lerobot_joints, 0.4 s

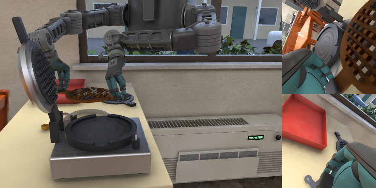R joints 84 11 -96 42 105 -115 -162, 577 -154 977, -1 6 -100, -97 -24 -1, 28, tips 16 24 124, 24 67 125, 6 67 125, -11 43 56. L joints 77 25 -92 104 39 -108 80, 519 106 981, -9 40 -91, -97 -24 -1, 28, tips 15 -24 124, 23 -67 126, 6 -67 125, -10 -43 56. Torso joints 389. Base. Camera 1265 606 1261, -83 -47 -29, -49 87 2
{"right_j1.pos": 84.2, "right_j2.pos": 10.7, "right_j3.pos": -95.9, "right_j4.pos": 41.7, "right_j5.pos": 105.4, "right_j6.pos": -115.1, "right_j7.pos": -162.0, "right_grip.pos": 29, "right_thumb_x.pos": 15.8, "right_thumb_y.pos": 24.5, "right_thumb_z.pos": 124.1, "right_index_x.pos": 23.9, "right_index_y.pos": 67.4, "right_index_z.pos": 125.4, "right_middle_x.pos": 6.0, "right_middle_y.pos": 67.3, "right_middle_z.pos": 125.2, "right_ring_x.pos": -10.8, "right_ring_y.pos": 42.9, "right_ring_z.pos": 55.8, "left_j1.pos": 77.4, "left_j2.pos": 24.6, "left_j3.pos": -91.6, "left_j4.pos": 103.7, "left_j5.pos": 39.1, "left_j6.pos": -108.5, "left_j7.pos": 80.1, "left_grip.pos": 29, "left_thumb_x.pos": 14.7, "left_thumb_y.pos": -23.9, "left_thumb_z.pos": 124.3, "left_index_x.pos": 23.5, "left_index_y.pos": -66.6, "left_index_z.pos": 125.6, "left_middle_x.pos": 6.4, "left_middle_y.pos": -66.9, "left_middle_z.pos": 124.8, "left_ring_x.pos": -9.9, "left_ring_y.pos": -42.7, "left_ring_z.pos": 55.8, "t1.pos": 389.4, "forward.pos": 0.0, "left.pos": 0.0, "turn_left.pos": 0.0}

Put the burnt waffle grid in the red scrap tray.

{"right_j1.pos": 84.3, "right_j2.pos": 10.7, "right_j3.pos": -95.9, "right_j4.pos": 41.7, "right_j5.pos": 105.3, "right_j6.pos": -115.2, "right_j7.pos": -161.8, "right_grip.pos": 14, "right_thumb_x.pos": 18.3, "right_thumb_y.pos": 57.8, "right_thumb_z.pos": 111.7, "right_index_x.pos": 21.8, "right_index_y.pos": 50.1, "right_index_z.pos": 120.0, "right_middle_x.pos": 5.4, "right_middle_y.pos": 51.4, "right_middle_z.pos": 118.7, "right_ring_x.pos": -10.8, "right_ring_y.pos": 43.0, "right_ring_z.pos": 55.8, "left_j1.pos": 77.5, "left_j2.pos": 24.6, "left_j3.pos": -91.6, "left_j4.pos": 103.5, "left_j5.pos": 39.3, "left_j6.pos": -108.5, "left_j7.pos": 79.8, "left_grip.pos": 14, "left_thumb_x.pos": 18.8, "left_thumb_y.pos": -58.0, "left_thumb_z.pos": 111.2, "left_index_x.pos": 21.7, "left_index_y.pos": -48.3, "left_index_z.pos": 119.3, "left_middle_x.pos": 5.9, "left_middle_y.pos": -51.5, "left_middle_z.pos": 118.2, "left_ring_x.pos": -9.9, "left_ring_y.pos": -42.7, "left_ring_z.pos": 55.8, "t1.pos": 389.6, "forward.pos": -27.9, "left.pos": 36.0, "turn_left.pos": -10.7}
